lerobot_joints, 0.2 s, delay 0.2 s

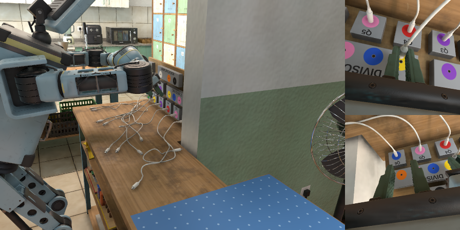R joints 119 22 -87 109 61 -92 87, 539 -43 214, 57 0 -82, 1 100 0, 28. L joints 113 23 -88 85 56 -76 68, 667 98 156, 57 1 -82, -2 100 0, 12. Torso joints 423. Base. Camera 65 -1217 568, 43 83 -35, 89 -45 3
{"right_j1.pos": 119.4, "right_j2.pos": 21.9, "right_j3.pos": -86.5, "right_j4.pos": 109.3, "right_j5.pos": 60.8, "right_j6.pos": -91.5, "right_j7.pos": 86.5, "right_grip.pos": 26, "left_j1.pos": 112.7, "left_j2.pos": 22.8, "left_j3.pos": -88.3, "left_j4.pos": 85.0, "left_j5.pos": 56.0, "left_j6.pos": -75.6, "left_j7.pos": 67.5, "left_grip.pos": 11, "t1.pos": 423.0, "forward.pos": 0.0, "left.pos": 0.0, "turn_left.pos": 0.0}

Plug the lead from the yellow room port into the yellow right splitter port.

{"right_j1.pos": 119.4, "right_j2.pos": 21.9, "right_j3.pos": -86.5, "right_j4.pos": 109.2, "right_j5.pos": 60.8, "right_j6.pos": -91.5, "right_j7.pos": 86.5, "right_grip.pos": 26, "left_j1.pos": 112.5, "left_j2.pos": 22.8, "left_j3.pos": -88.2, "left_j4.pos": 83.4, "left_j5.pos": 56.0, "left_j6.pos": -74.6, "left_j7.pos": 66.1, "left_grip.pos": 0, "t1.pos": 423.0, "forward.pos": -0.2, "left.pos": 0.0, "turn_left.pos": 0.0}
